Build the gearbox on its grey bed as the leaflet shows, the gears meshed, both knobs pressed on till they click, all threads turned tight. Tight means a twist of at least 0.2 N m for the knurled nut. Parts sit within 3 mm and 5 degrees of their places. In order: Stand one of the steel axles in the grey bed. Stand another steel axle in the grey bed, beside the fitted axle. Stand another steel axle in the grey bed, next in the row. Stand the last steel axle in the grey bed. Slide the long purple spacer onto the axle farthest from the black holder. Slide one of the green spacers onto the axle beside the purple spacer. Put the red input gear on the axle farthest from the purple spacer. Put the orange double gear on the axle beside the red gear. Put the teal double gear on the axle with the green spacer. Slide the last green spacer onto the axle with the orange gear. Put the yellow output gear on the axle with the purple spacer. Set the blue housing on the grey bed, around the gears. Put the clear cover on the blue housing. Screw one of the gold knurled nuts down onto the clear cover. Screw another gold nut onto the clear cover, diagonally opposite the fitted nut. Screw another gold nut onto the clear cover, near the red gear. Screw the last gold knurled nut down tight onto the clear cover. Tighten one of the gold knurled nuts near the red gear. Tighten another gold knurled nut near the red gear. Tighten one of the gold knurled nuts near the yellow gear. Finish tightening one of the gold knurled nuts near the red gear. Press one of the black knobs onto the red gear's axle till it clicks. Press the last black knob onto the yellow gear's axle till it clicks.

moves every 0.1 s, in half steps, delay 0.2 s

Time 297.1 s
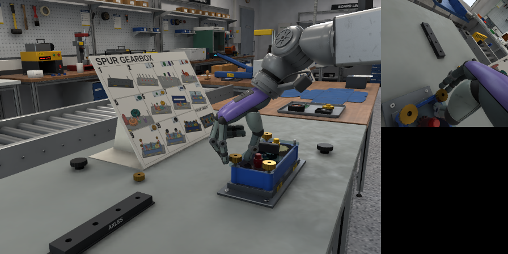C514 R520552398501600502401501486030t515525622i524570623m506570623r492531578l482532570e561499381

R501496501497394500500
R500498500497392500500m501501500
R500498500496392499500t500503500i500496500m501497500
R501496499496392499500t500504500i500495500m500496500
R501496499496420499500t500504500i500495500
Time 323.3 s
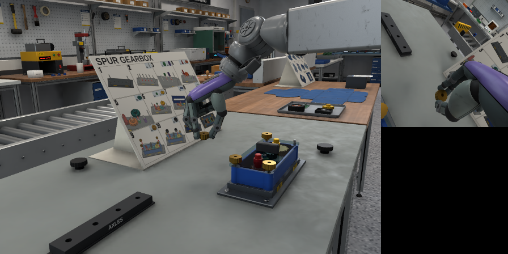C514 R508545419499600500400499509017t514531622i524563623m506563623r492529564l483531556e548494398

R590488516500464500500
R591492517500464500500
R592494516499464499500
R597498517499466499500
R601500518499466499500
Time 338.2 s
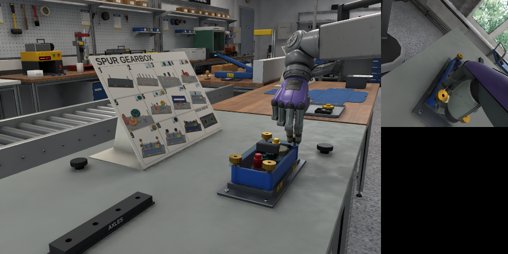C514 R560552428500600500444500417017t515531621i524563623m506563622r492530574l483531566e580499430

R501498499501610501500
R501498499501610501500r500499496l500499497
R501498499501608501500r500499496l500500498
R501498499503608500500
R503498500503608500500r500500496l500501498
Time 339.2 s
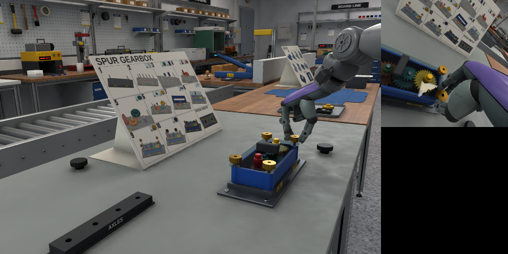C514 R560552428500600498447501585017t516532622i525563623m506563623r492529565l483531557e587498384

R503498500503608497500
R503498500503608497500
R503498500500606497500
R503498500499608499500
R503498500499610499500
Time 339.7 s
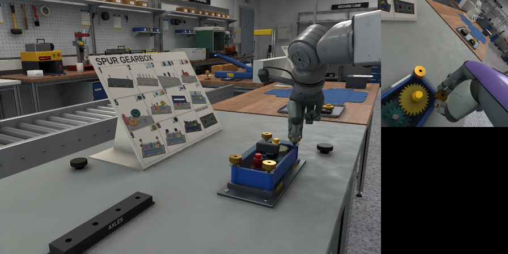C514 R560552428499600500541501591017t516531622i524563623m506563622r492529565l483531557e566499380

R503498500499608499500
R503498500499606499500
R503498500499608499500
R503498500497604500500t500513495i498493498m500495498r500500498
R503498500497562500500t500506498i499497499m500498499r500500499
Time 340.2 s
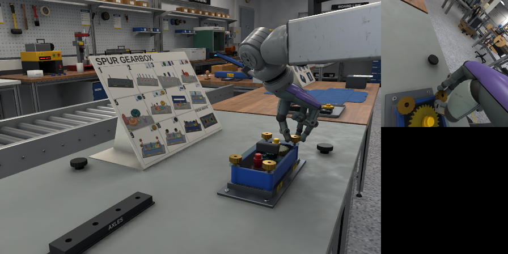C514 R560552428499600501599501515017t516531622i524562623m506563622r492529565l483531557e547499399

R503498500497512500500t501500500i500501500m500501500r500500501
R503498497499458501500t501500500r500500501
R501498499499418501500t501500500i500501500m500501500
R501500499500398500500t500499500i500501500m500501500
R501500499501392501500t500498500i500503500m500502500r500500499
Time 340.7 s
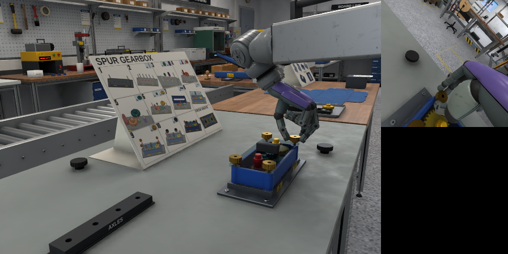C514 R560552428500600500598500479020t516529622i524563623m506564623r492529565l483531557e545499409

R501498499501392501500t500496499i500505500m500504500
R501498499501392501500
R501500499501392501500t499498500i500503500m500503500r500500503l500500505
R503498497501394501500t499500500i500502500m500502500r499500503
R501498499503394503500r499502509l499501510
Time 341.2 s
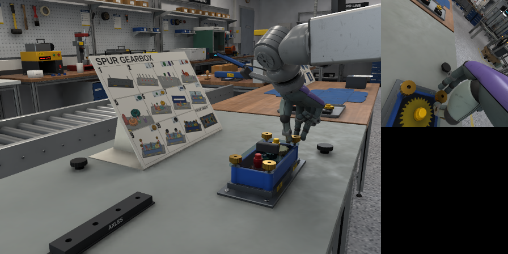C514 R560552428500600499572501569028t516525622i524567623m506568623r493528565l483531557e556499386

R501498499503392503500l500500505
R503496500503392503500r500501505
R503496500503394503500r500501503l500501502
R504496501502392504500r500501503l500502504
R503496503502394504500r499501503l500501505
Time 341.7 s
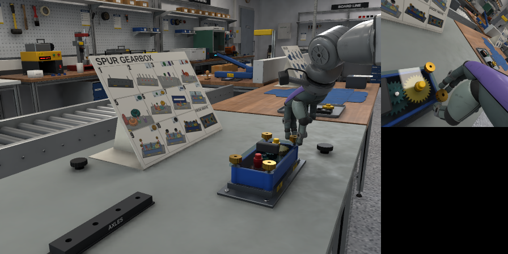C514 R560552428501600499483501599030t515525622i524569623m506570623r492530574l482531565e579499379

R501496501502394504500
R501496501500392503500
R500496503499392504500
R500496503499394504500l500500501
R501498501499394501500
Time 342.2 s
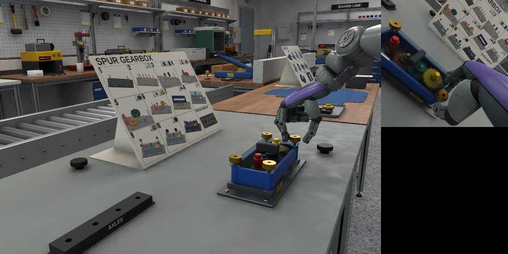C514 R560552428502600500409501541030t515525622i524569623m506570623r491531578l482532570e594499396

R501498501499392501500
R501498501499392501500
R500498500499394501500i500501500
R500498500497394500500t500504500i500497500m500496500
R499498501499396499500
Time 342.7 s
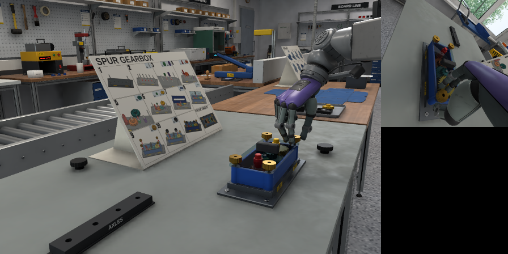C514 R560552428500600501416501447030t515525622i524569623m506570623r491531578l482532570e589499421

R499496501499428499500m500496500
Rt500503500i500497500m500496500
R501498499500494500500t500503500i500497500m500496500
Rt500503500i500497500m500501500
Rt500499500i500497500m500501500
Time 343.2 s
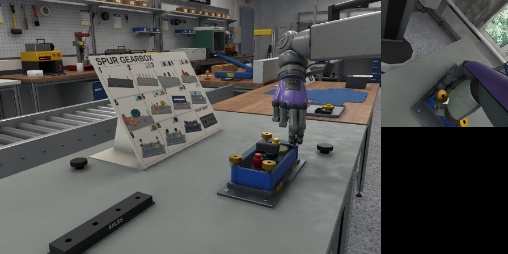C514 R560552428500600500470500405022t515529622i524566623m506565623r491531578l482532570e573499432

R500498500500504500500i500497500
R501498499500536500500
R501498499500578500500t500505499i499499500m500497499r500500499
R503498500500602503500t500511497i499497499m500495498r501499496l501500497
R501498499500608503500t501515495i498494498m500492497l502499496
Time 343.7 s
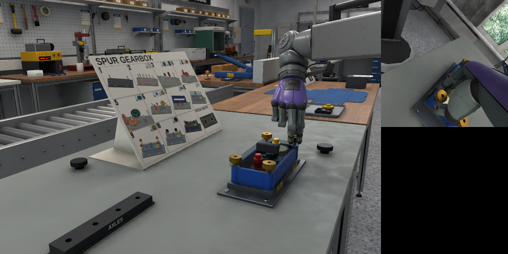C514 R560552428500600500461500408021t515528622i525563623m506566623r491531578l482532570e575499431

R501498499501608501500t502515495i498492498m500492497r500499496
R501498499501608501500i498492498r500499496l502499496
R501498499501608501500r500499496l501499496
R501498499501610501500r500499496l501499496
R501498499501610501500r500499496l501499496
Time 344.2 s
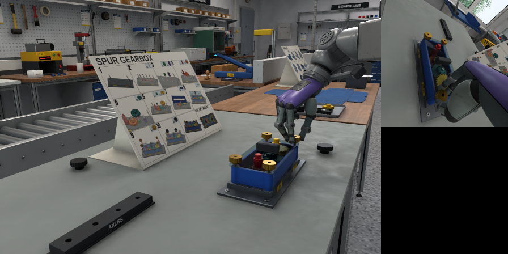C514 R560552428501600500402501479017t516532621i524563623m507564622r492530575l483531565e593499414

R501498499503608500500t501514495r500499496
R501498499503608500500
R501496499503608500500i499491498r500499496l500501499
R501496499503606500500
R500498500501604499500r500500496l500501499
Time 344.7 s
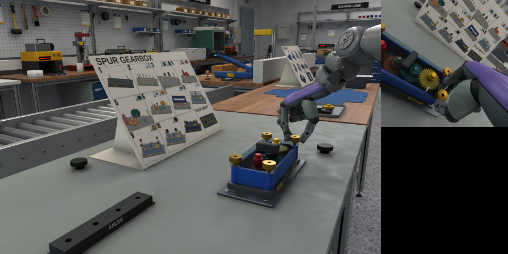C514 R560552428500600499430501571017t516532621i524564623m507564622r492529569l484529560e591499388

R500498500501604499500
R501496501503608497500i498492498r500500497l500501499
R503496500503608497500
R503496500500608497500
R503496500500608497500m499494498r500501498
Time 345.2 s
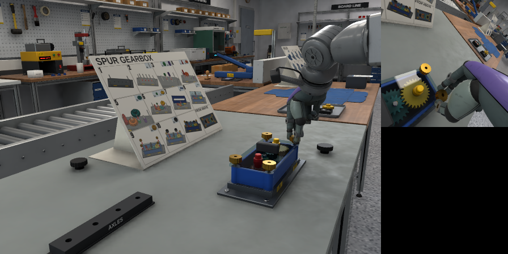C514 R560552428499600499520501598017t516532621i524563623m507563622r492528566l483531557e571499379

R503496500500608497500
R503496500499608499500
R503498500499608499500
R503498500497608497500
R503496500496606499500t500513496i499493498m500495498r500500498
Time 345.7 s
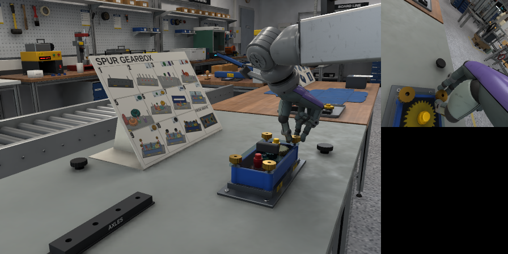C514 R559552428499600501593501536017t516531621i524563623m506563622r492529565l483531557e550499393

R504496498497570500500t500506498i499497499m500498499r500500499
R504498498497518500500t501500500i500501500m500501500r500500501
R503498497499464499500t501500500r500500501
R501498499500422500500t501500500i500501500m500501500r499500500
R501498499500398500500t500500499i500501500m500501500r500500499
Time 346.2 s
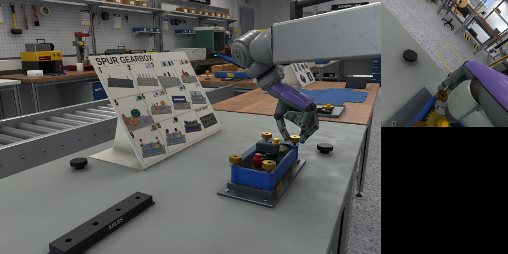C514 R560552428499600500595501469019t515530622i524563623m506564622r492529565l483531557e546499412

R501498499500392500500t500498500i500502500m500502500
R503498497501394499500t499497499i500504500m500503500
R504498498503394500500i500503500m500503500
R503498497501394501500t499498500i500503500m500503500r499500503l499500504
R501498499501392501500r499499506l499500508
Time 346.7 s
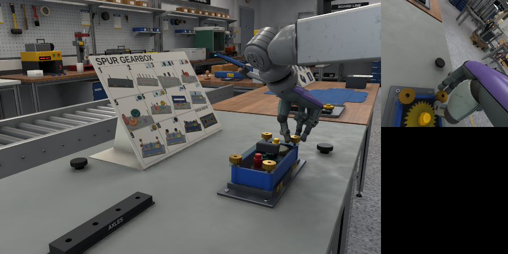C514 R560552428500600499586501552024t516527621i524566623m506566622r493529565l483531557e552499390

R501498499501390501500i500502500r499502509l500499508
R504498498501392501500l500501506
R504496498503394503500r500502505l500502504
R503496500503392503500m501501500r500501503l500502504
R503496500503392503500r500501503
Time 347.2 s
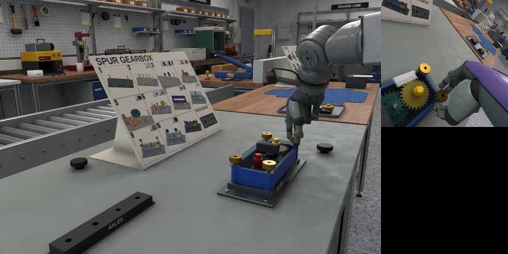C514 R560552428501600498505502600029t515525621i524570623m506569622r492530574l482531565e574499379

R504498501500394503500
R501496501500394503500l500500502
R500496503500392503500
R501496501500390503500
R501498501499392504500l500500501
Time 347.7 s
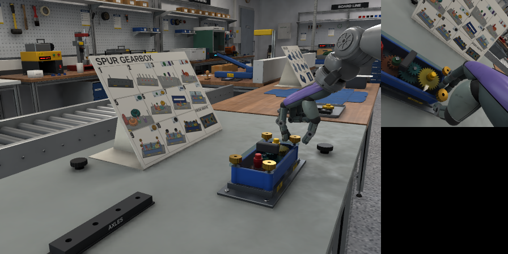C514 R560552428502600500420501560030t515525621i524570623m507570623r492531578l482533569e592499391

R501498501497394503500l500500501
R501498501499394501500
R500498500499394501500
R500498500497392500500i500501500
R500498500499394499500t500503500i500498500m500497500
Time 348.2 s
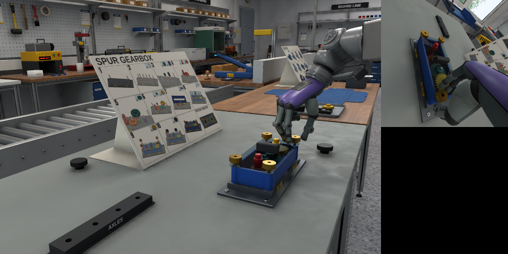C514 R560552428500600501406500466030t515525621i524570623m507570623r492532578l482532570e592499416

R500498500499396499500t500504500i500497500m500496500
R500498500499422499500m500496500
Rt500503500i500497500m500496500
R501496499499492499500t500503500i500497500m500496500
Ri500497500m500501500
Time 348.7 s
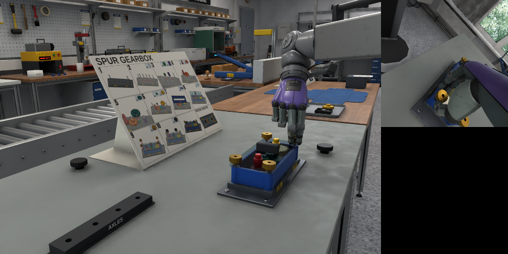C514 R560552428500600501467500405024t515529621i524567623m507567623r492532578l482532570e574499432

R501498499500502500500t500498500i500497500
R501498499500532500500t500498500i500497500
R501498499500574500500i500496500
R503498497501600501500t500505499i499499500m499498500
R503498497501606501500t501511497i498496499m499495499r500499496l501500498
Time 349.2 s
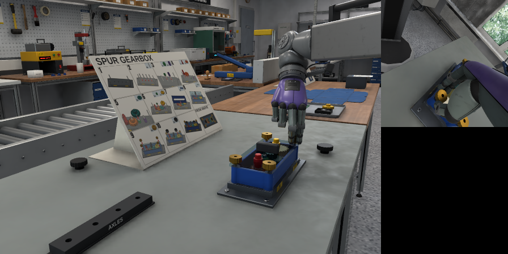C514 R560552428500600500462500407022t515528622i524564623m507567623r492532578l482532570e575499432

R501498499500610503500t502517495i498493498m499492497l501499496
R501498499500610503500i499492498r500499496l502499496
R501498499501608501500t502515495i499492498m500493497r500499496l502499496
R501498499501608501500r500499496l502500496
R501498499503608500500i498491498r500499496l501499496
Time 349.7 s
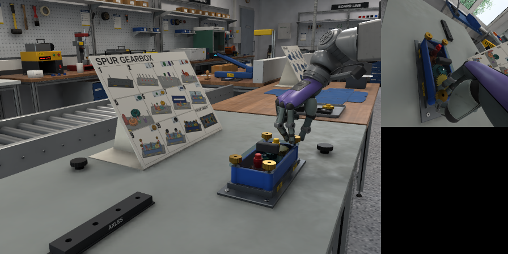C514 R560552428500600499402500478017t515532621i524563623m506564622r492531575l483531567e593499414

R501498499503610500500m500494498r500499496l501499496
R501498499503608500500r500499496l500499496
R500498500503608500500
R500498500503606500500r500499496
R500498500503604500500
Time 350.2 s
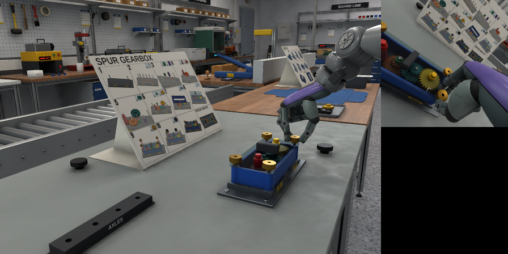C514 R560552428500600498429501570017t515532621i524563623m506564622r492529570l484530560e591499388

R501498501503604497500r500500496l500501499
R501498501501606496500
R501498501501608499500
R503496500501610499500r500500497l501500500
R504496501500608497500
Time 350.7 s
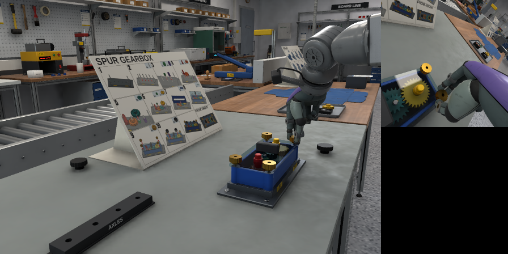C514 R560552428499600499518501598017t515532621i524563623m506564622r492529566l483531557e571499379

R504498501500608497500
R503498500500608497500
R503496500497608497500
R503496500496608499500
R504498498497608500500t502514495i499493498
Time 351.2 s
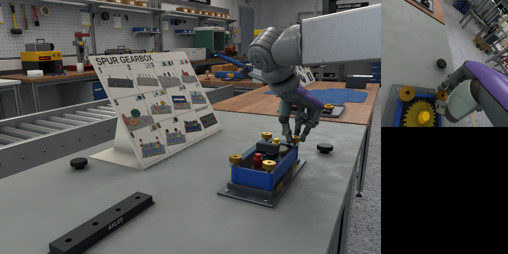C514 R559552428499600501592501538017t515531621i524562623m506563622r492528565l484531556e550499393

R504498498499576499500t501507498i499496499m500498499r500500499
R504498498497524497500t501500500i499500500m500501500r500500501l500500501
R504498498497468500500t501500500i500501500r499500500l499500500
R501498499499424501500t501500500i500501500m500501500r500500499l500500499
R501498499500400500500t500500499i500501500m500501500r500500499l501500500
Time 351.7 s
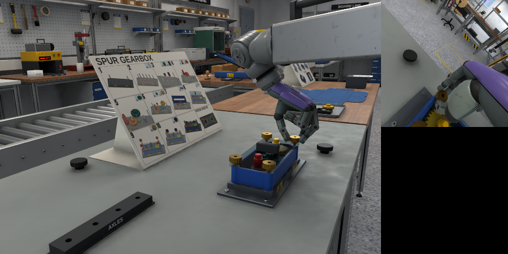C514 R560552428500600501595500468018t514530622i524563623m506564622r492528565l483531556e546499412

R503498497501394499500t499499499i500502500m500502500l501500500
R503498497503394500500t499497499i500504500m500503500
R501498499503394500500t499497500m500502500
R501498499501392501500i500502500
R503498497501392501500i500502500m500501500r500500503l500500506
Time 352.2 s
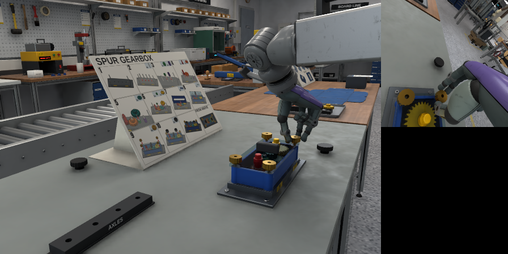C514 R560552428500600499587501549024t515527621i524566623m506566622r492528565l483531556e552499391

R503498497501392501500m500502500r499502506l500500505
R503498500501392501500t501500501m500502501r499502507l499501510
R503496500503394503500i500501500r499501505l499501506
R503496500503394503500r500501503
R503496500503394503500r500501503l500501502
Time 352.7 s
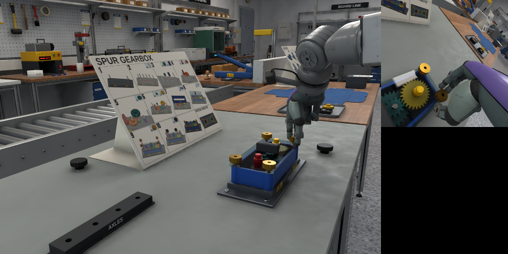C514 R560552428501600498506502600029t514525622i524569623m506569622r492530571l483531562e574499379

R504498501502394504500r500501503l500501502
R503496503500394503500r500501503l500501502
R501496501500392503500r500500503l500501505
R500496500500392503500
R501498501500394503500
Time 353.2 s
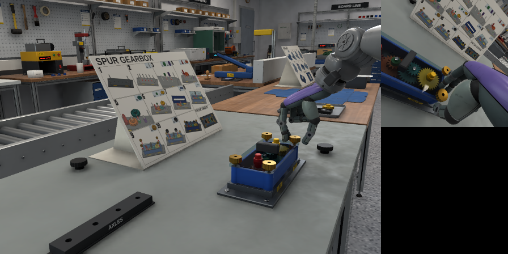C514 R560552428501600500421501562030t515525622i524570623m506570623r491531576l482532567e592499390

R501498501499394501500
R501498501497392500500
R500498500497392500500
R500498500497392500500t500501500m500499500
R500498500497394500500t500505500i500497500m500496500
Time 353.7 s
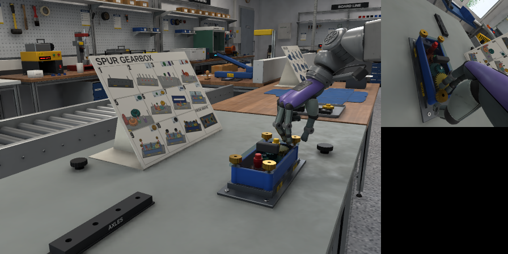C514 R560552428501600501405501468030t515525622i524570623m506570623r492531579l482533570e592499416

R500498500497392500500t500506500i500496500m500495500
R500496500499422499500t500506500i500496500m500495500
R500496500499464499500t500505500i500496500m500495500
Rt499500500i500496500m500499500
Rt499500499i500495499
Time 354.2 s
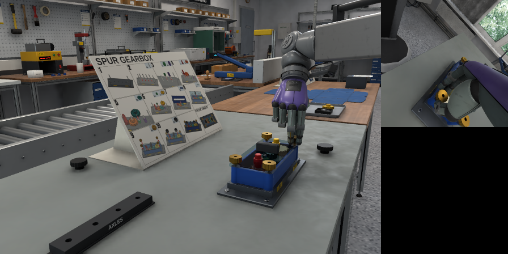C514 R560552428500600501467500406021t516530623i524566623m506565623r492531579l482533570e575500432

Rt500504499i500499500m500497499
R501498499500526500500t501514495i499496499m500492497r500500497l501500499
R501498499500570500500t502521492i498493498m500489496r500499496l501499496
R501498499500598500500t502522492i498491498m500489496r500499496l502499496
R501498499501606501500t502523491i498489497m499487495r500499496l502499496
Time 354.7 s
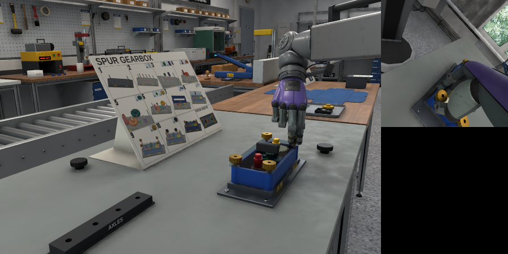C514 R560552428500600500464500407019t515530622i524564623m506564623r492531578l482533570e575500432

R501498499501608501500t502525490i498488497m499486494r500499496l501499496
R501498499501610501500t503527488i498487496m499484493r500499496l501499496
R501498499501608501500r500499496l501499496
R501498499501608501500r500499496l501500496
R501498499501606501500r500499496
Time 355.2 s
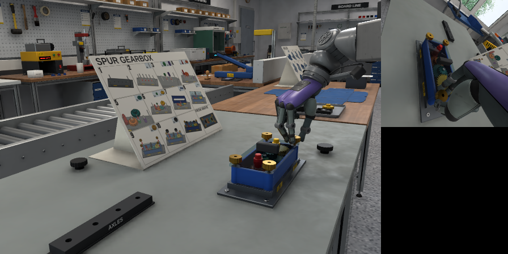C514 R560552428501600499403500476017t516532622i524563623m506563623r492530573l483531563e592499415

R501498499503606500500r500499496l500500498
R501498499501608499500r500499496l500500498
R501498499501606499500
R500498500501606499500
R500498500501604499500r500500497l500501499
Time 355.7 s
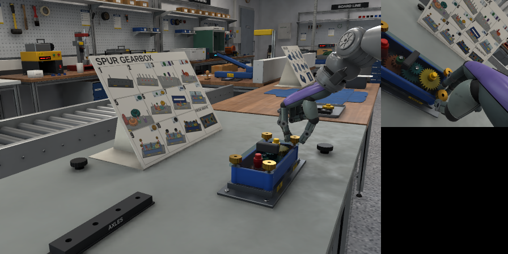C514 R560552428500600499428501569016t516532622i524563623m505563623r492528568l484530558e591499389

R500498500503604497500
R501498501501606496500
R501496501500608497500
R503496500500608497500
R504496501498608496500
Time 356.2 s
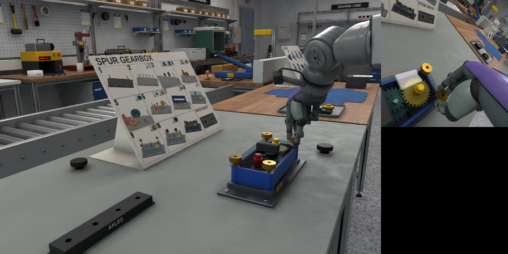C514 R560552428498600499516501599016t515532622i524563623m505563623r492528565l483531556e572499379

R504496501498610496500
R503496500498610496500
R503496500497608497500
R504496501496608499500
R504496501496608499500
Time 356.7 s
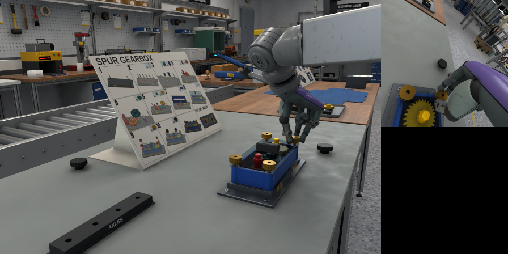C514 R559552428499600501592501540016t515532622i524563622m505562623r492528565l483531556e551499392

R504496498497584497500
R504496498497542497500
hold
R503496497497502500500
Rt509527488r500501498
